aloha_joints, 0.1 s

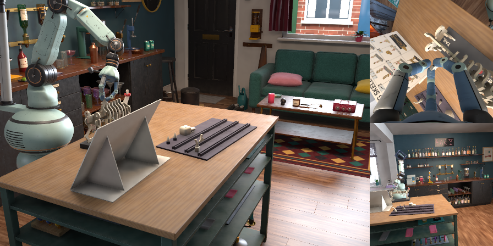R joints 79 15 116 -34 56 -63, -55 -426 232, -54 -7 -84, 83 7 -55, 9, tips 0 -10 147, 12 6 146, -13 6 146. Torso joints 307. Base. Camera -1413 -1530 683, 85 43 -32, 45 -89 0
[1.376, 0.255, 2.030, -0.598, 0.973, -1.094, 0.06, 0.000, -0.010, 0.147, 0.012, 0.006, 0.146, -0.013, 0.006, 0.146, 0.307, 0.000, 0.000, 0.000]

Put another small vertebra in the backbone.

[1.386, 0.239, 2.071, -0.583, 0.998, -1.031, 0.00, 0.000, -0.010, 0.146, 0.004, 0.005, 0.143, -0.005, 0.006, 0.143, 0.307, 0.000, 0.000, 0.000]
